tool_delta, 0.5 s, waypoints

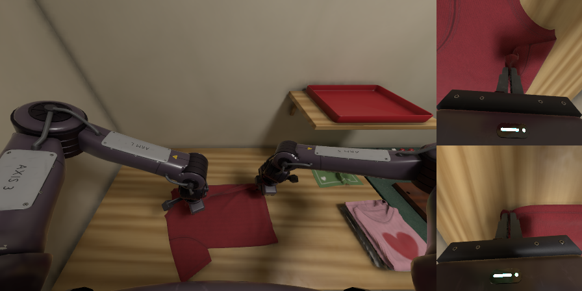R 196 610 337, 0 97 25, -1 25 -97, 4. L -101 590 257, -12 97 21, -39 -24 89, 4. Base. Head 0 45. Camera 644, 0 71 70, 100 0 0

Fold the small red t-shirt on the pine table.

R500504507502500500514 L502487528497500487514 B500500500
